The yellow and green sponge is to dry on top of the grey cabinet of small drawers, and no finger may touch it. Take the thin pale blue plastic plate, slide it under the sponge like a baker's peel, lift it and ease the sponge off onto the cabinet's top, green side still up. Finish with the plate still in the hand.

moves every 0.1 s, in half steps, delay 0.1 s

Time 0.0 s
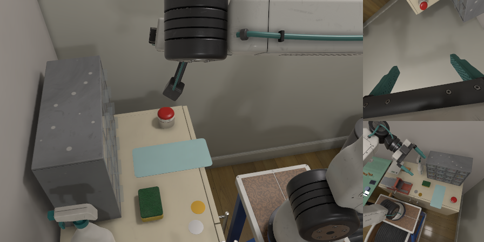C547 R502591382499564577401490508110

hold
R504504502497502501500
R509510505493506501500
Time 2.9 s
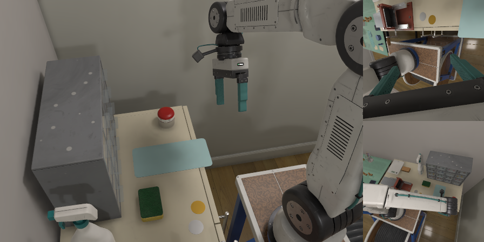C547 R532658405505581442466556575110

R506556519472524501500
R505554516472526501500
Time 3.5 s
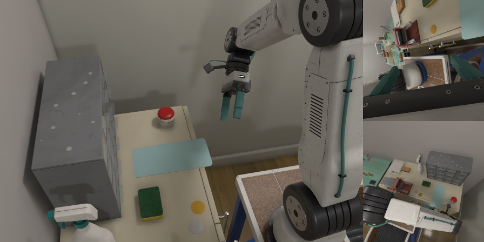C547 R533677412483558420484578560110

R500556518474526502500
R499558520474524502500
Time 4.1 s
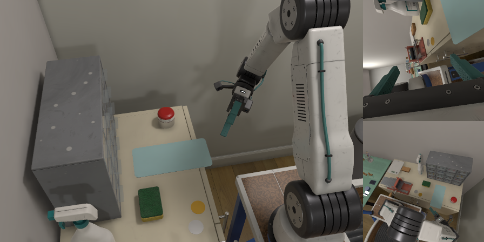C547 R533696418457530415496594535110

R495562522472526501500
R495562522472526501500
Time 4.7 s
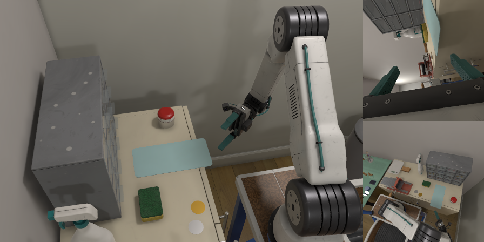C547 R532717426434503425500600504110

R499518506493506501500
hold
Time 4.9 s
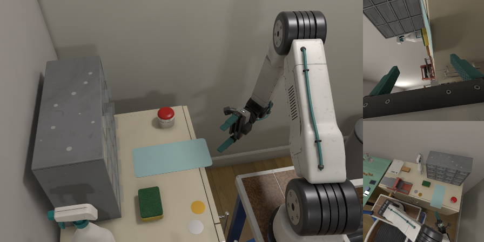C547 R531719427431500428500600500110

hold
R500500500
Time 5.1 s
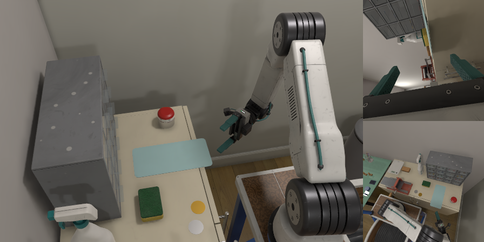C547 R531720427431499428500600500110

hold
R497502501500502500460
R489506503500502500460
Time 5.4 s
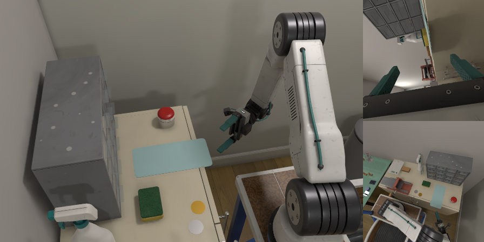C547 R531720427431500428500600500110

R480512508500500500460
R468518510
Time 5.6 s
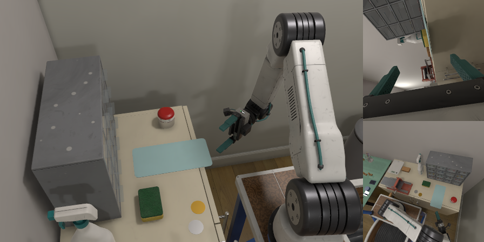C547 R530721428430500428500600500110

R458522507
R460518499501502498462
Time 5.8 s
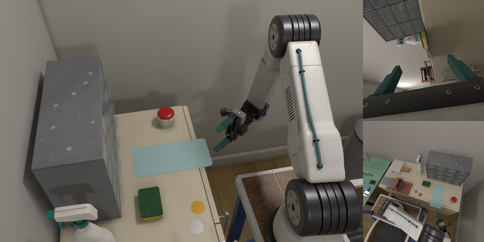C547 R527722429431500428500600500083

R465510489
R471504483
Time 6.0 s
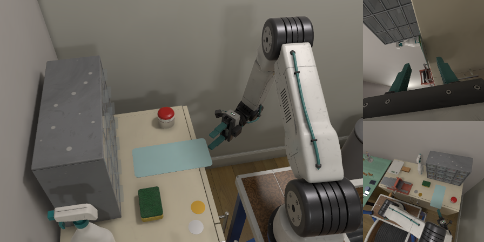C547 R522725429430500428500600500045

R474502484
R480502490
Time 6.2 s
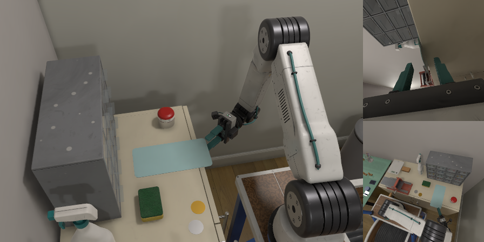C547 R519725427430500429500600500045

R488502494
R496500495
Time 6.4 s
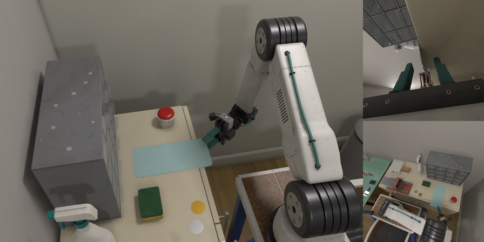C547 R516726426430500429500600500045

hold
hold
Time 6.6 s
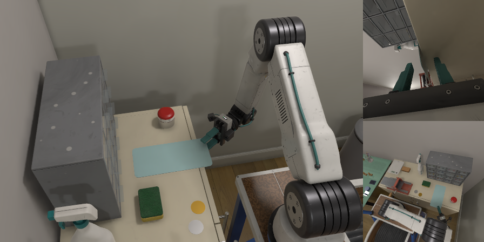C547 R516726425430500429500600500045

R500500500500500500460
R500500500500500500460
R500500500500500500460
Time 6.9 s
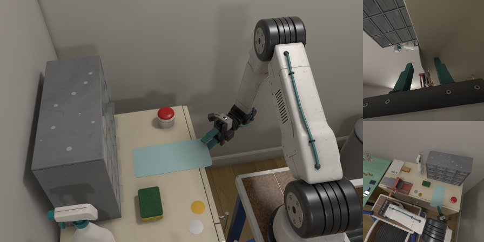C547 R516726425430500429500600500045

hold
R500500500500500500482
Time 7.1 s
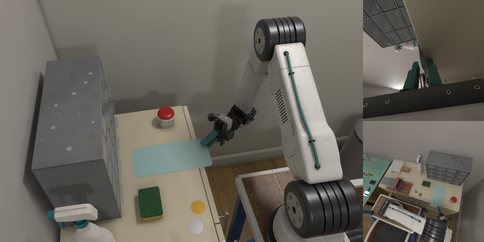C547 R516726425430500429500600500004

hold
hold
hold
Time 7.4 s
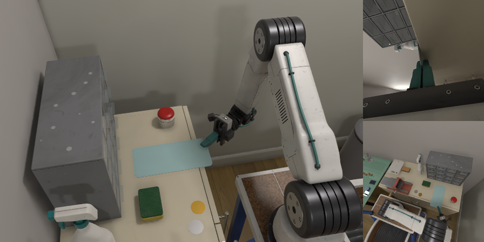C547 R516726425430500429500600500002

hold
hold
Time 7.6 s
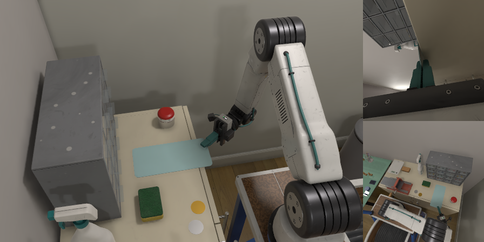C547 R516726425430500429500600500001

R500498500
R504494500
R511490501
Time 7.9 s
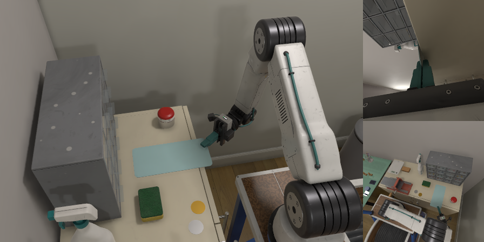C547 R516726425430500429500600500001

R521482499500498496500
R530474498501496494500
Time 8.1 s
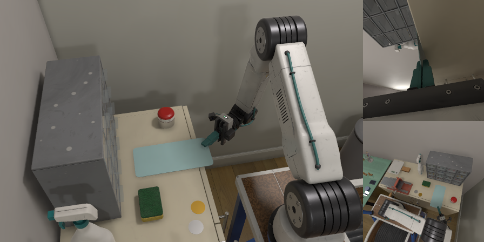C547 R517725426430501429500600500001

R546466494503494490500
R558462492504492488500
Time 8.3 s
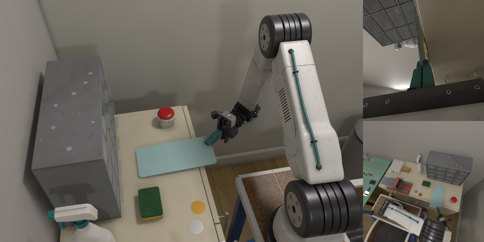C547 R520722425431503428503600501001

R563462488502490488500
R561466482503490486500
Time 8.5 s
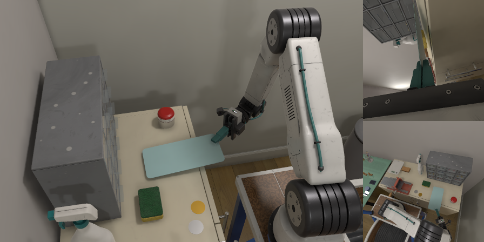C547 R527718424433507426508600502001

R551472470504490488500
R539480459502490492500
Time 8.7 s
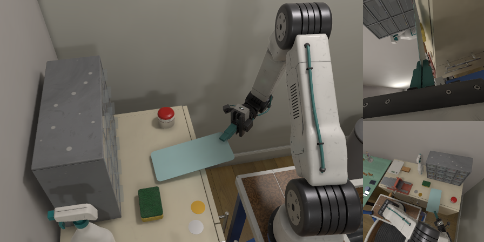C547 R533714422437511424513599504001

R527488449501492494500
R518494439
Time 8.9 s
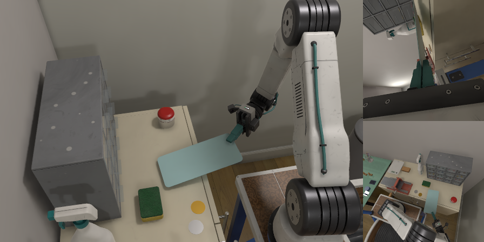C547 R538712418440514421517598505001

R512498434501496498500
R509502435501494498500
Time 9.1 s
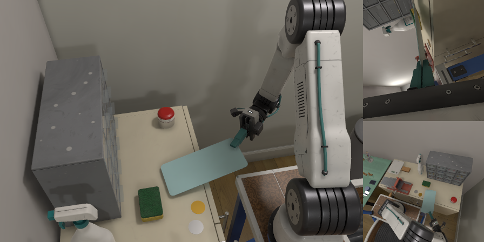C547 R540711411441516421518598506001

R508500441
R507500452498496499500
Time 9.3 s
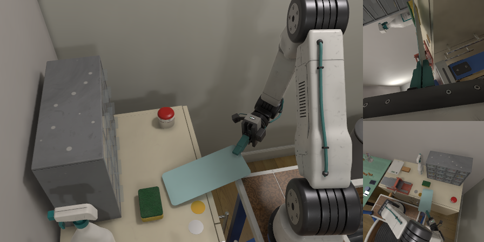C547 R541711404443517420519598507001

R506500467
R504500479500498500500
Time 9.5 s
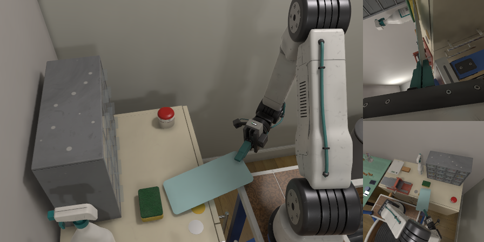C547 R542711398444517419519598507001

hold
R499500497
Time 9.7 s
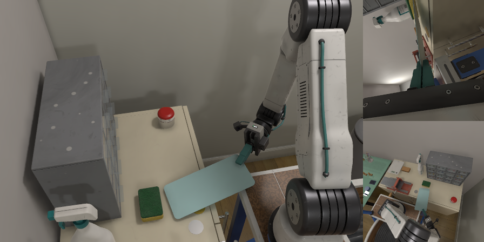C547 R542711396445517418519598507001

hold
hold
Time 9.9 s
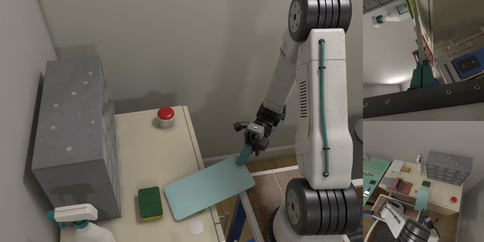C547 R542711396445517418519598507001

R499502502
R496506500
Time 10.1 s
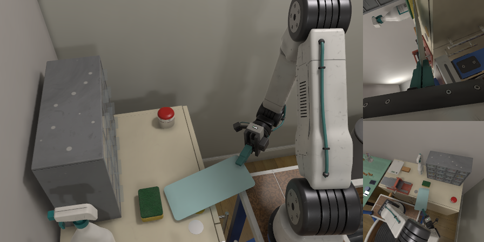C547 R542711396445517418519598507001

R489512499
R482514500
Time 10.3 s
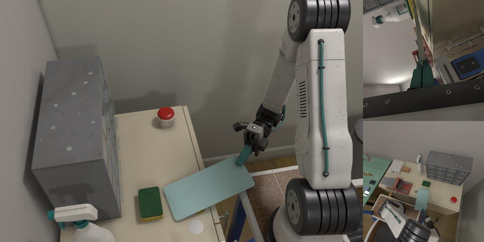C547 R542712396445517418519598507001

R473510500500502500500
R463506497500504500500
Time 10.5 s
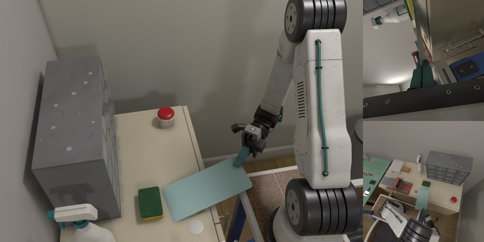C547 R540714396445517418519598507001

R457506496500506500500
R456504498
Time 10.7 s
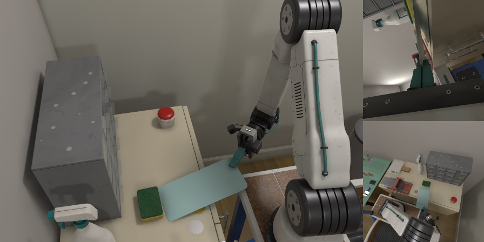C547 R536714395444516419519598506001

R455504499500504500500
R456504498500504500500
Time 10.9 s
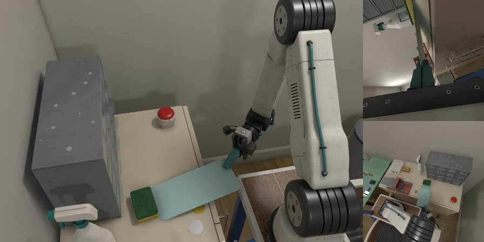C547 R531715395442516420519598506001

R463502497500504500500
R469500495
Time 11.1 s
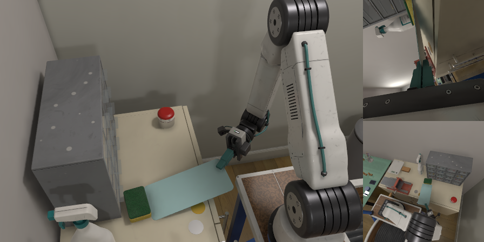C547 R526715395441515421518598505001

R473500495
R475500492501502498500
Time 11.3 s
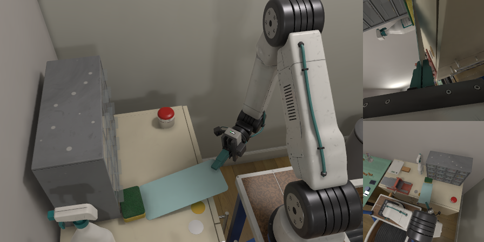C547 R522715394440515421518598505001

R477500484501506498500
R481500476501510498500
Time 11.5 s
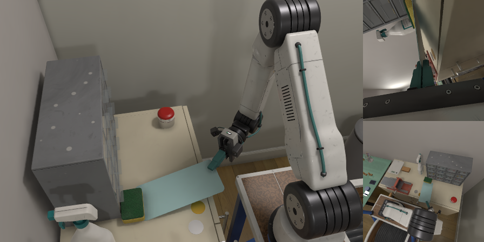C547 R519715393440515421518598505001

R481500472500510500500
R481500472500510500500
